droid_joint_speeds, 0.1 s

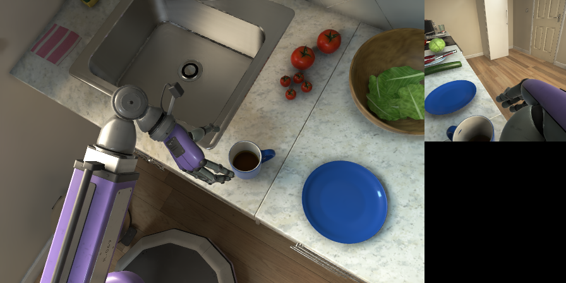R joints 34 106 12 -56 -109 141, 334 -415 148, 1 -67 -74, -100 -2 0, 93, tips 15 -10 122, 21 103 119, 4 105 123, -13 105 119, -28 102 98. Torso joints 570. Camera 119 -431 858, 33 4 -94, -24 -96 -13

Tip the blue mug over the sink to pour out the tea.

[0.05, -0.17, -0.013, -0.04, 0.14, 0.16, 0.00, 0.000, 0.000, 0.000, 0.000, 0.000, 0.000, 0.000, 0.000, 0.000, 0.000, 0.000, 0.000, 0.000, 0.000, 0.000, 0.000]
